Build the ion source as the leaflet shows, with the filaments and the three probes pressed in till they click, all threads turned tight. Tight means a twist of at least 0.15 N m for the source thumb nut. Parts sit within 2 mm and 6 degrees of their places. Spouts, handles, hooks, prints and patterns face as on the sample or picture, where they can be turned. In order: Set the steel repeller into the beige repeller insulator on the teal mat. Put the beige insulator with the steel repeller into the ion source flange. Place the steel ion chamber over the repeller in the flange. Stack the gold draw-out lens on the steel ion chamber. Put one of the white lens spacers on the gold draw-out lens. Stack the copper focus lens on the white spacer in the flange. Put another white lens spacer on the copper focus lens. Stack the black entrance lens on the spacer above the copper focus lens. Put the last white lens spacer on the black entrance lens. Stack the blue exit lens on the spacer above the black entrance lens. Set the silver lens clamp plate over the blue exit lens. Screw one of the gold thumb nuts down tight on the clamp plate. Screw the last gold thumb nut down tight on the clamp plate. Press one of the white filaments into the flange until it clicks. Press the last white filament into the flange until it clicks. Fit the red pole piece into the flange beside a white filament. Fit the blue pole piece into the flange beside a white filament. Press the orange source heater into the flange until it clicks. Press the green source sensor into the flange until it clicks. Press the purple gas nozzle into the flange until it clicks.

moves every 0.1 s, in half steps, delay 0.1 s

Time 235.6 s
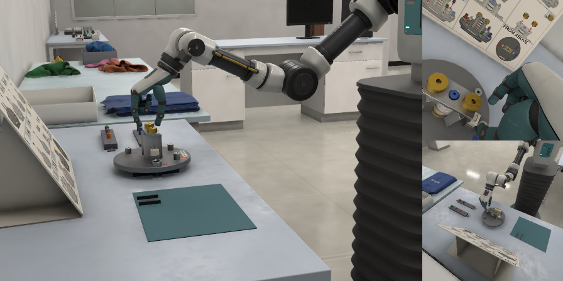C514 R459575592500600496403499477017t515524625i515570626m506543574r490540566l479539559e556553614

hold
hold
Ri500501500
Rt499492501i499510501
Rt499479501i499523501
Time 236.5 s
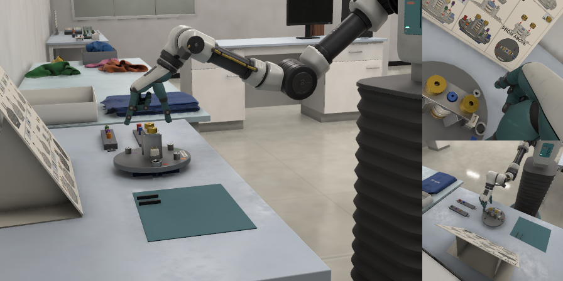C514 R459574592500600496403499477065t515492624i515602625m506543574r490540566l479539559e556553614

hold
hold
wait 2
R506496510503502501500t500515501i500491500
R507494524504504500500t500517499i500489500
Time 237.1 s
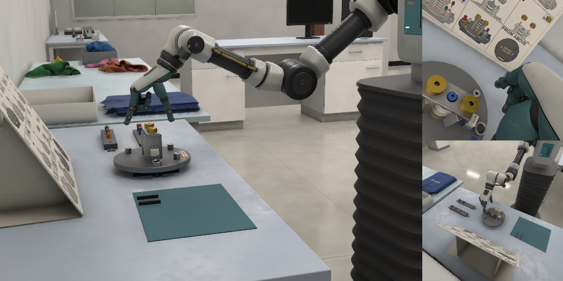C514 R459574592500600496403499477070t515488623i515601625m506543574r490540566l479539559e556553614

R511494533504506500500t500514497i500490499
R509494534505508501500t500510491i500489488
R511494533505508501500t501512485i501488483
R511494533507506500500t501511487i501490485
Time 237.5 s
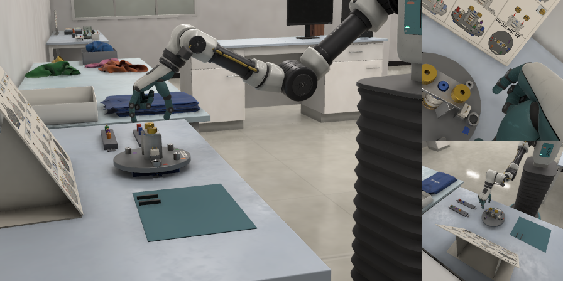C514 R460574598500600499402500480042t515507620i515586622m506543574r490540566l479539559e556554617

R511494533506506499500t501512492i501491493
R511494533506506499500i501490498
R509494534504506500500t501510499i501489500
R509494534505506501500t500500499i500500499m500500499r500500499
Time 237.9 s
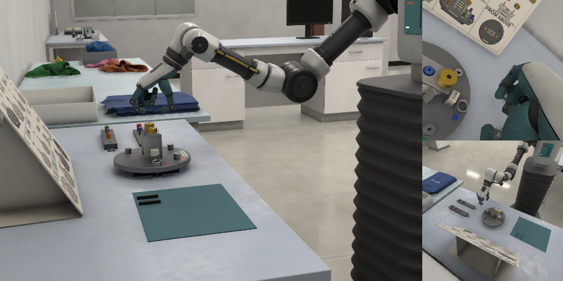C514 R461573605500600503401501484021t517522607i517572608m506543574r490540566l479539559e557556620

R511494533507506500500t500500499i500501499m500500497r500500497l500501498
R510494529506506499500t500501500i500497500m500501500r499500500l500501500
R506494518i500496501m500500501r500500501
Rt500504500i500497501l501500501
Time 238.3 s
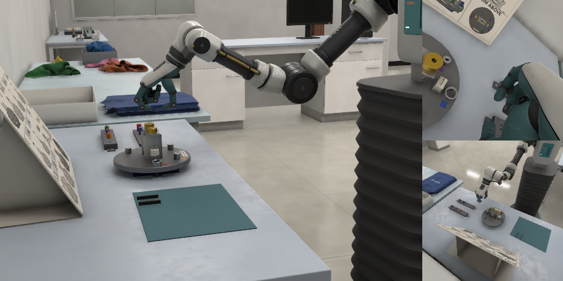C514 R463573611500600507401501488016t517525606i517568607m506544573r490540564l478539558e558557624

R503496501t500501499i500499499
Rt500502499i500498499m500500498r500500498l500500498
Rt500499500i500499500m500500501r500499500l500499500
Rt500501500i500498500m500500499r500500499l500500499 B499498501
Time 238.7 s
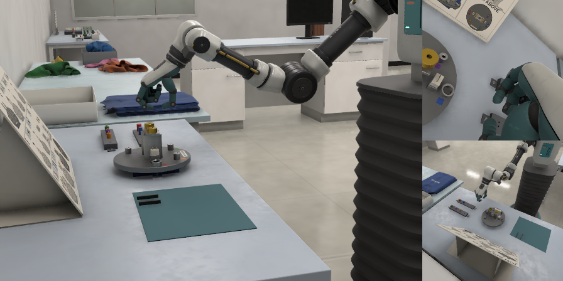C514 R463572612501600507401501489011t517528606i518565607m506543573r490540565l479539559e558556624

Ri500499500m500500501r500500501l500500501 B498494505
Rt500502500i500498500m500500498r500501499l500500499 B496487511
Ri500501500m500500501r500500501l500500501 B493480517
B491473522
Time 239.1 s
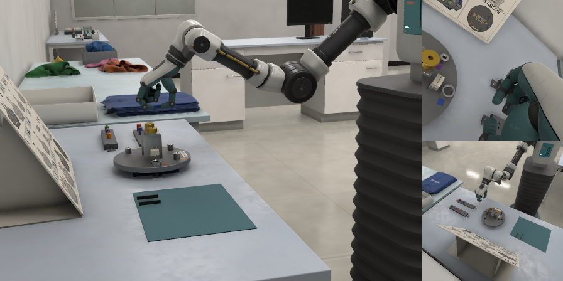C514 R462572612501600507401501487009t517529606i518563607m506543573r490540565l478539559e557557626

B489467527
B488462531
B486459535
B486456537
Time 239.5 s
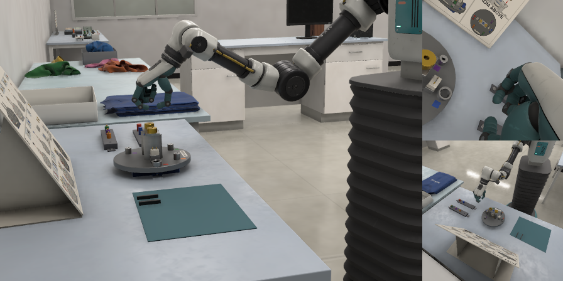C514 R459572613500600507402502480009t517530606i518565607m506543574r490540566l478539559e553557634

B485454538
B485453538
B486454538
B487456536
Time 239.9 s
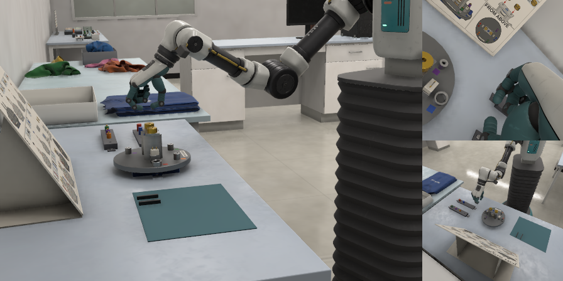C514 R455573612499600507405502469009t517530606i518565607m506543574r490540566l478539559e546556643

B487459534
B488464531
B489469527
B491474521
